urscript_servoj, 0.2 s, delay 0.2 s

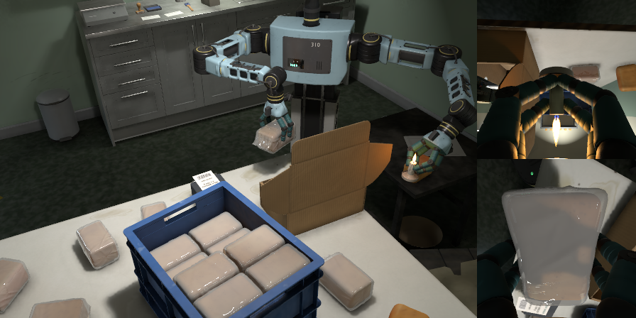R joints 91 29 -93 112 90 -87 15, 394 -44 180, 0 1 -100, 39 92 1, 76, tips 19 -44 131, 19 48 131, -19 48 131, -19 -48 132. L joints 74 86 -83 81 133 -55 -156, 530 455 206, 53 -51 -68, 70 72 0, 0, tips 18 8 129, 19 -6 127, -19 -15 130, -19 15 131. Torso joints 723. Base. Camera 1787 371 1064, -76 -31 -57, -35 94 -6
servoj([1.5841, 0.5123, -1.6166, 1.9479, 1.5710, -1.5190, 0.2701]) # right
rq_move(82) # right
set_thumb([0.019, -0.044, 0.131]) # right
set_index([0.019, 0.048, 0.131]) # right
set_middle([-0.019, 0.048, 0.131]) # right
set_ring([-0.019, -0.048, 0.132]) # right
servoj([1.2959, 1.5095, -1.4424, 1.4174, 2.3177, -0.9599, -2.7302]) # left
rq_move(255) # left
set_thumb([0.018, 0.008, 0.129]) # left
set_index([0.019, -0.006, 0.127]) # left
set_middle([-0.019, -0.015, 0.130]) # left
set_ring([-0.019, 0.015, 0.131]) # left
set_torso([0.723])
set_base([0.000, 0.000, 0.0000])

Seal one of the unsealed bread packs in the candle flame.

servoj([1.5879, 0.9102, -1.6048, 2.0267, 1.6057, -1.5740, -0.4450]) # right
rq_move(118) # right
set_thumb([0.019, -0.040, 0.131]) # right
set_index([0.019, 0.043, 0.131]) # right
set_middle([-0.019, 0.042, 0.131]) # right
set_ring([-0.019, -0.042, 0.132]) # right
servoj([1.2928, 1.5090, -1.4444, 1.4143, 2.3217, -0.9576, -2.7365]) # left
set_thumb([0.018, 0.007, 0.128]) # left
set_index([0.019, -0.005, 0.126]) # left
set_middle([-0.019, -0.003, 0.126]) # left
set_ring([-0.019, 0.004, 0.126]) # left
set_torso([0.725])
set_base([0.000, 0.000, -0.0002])
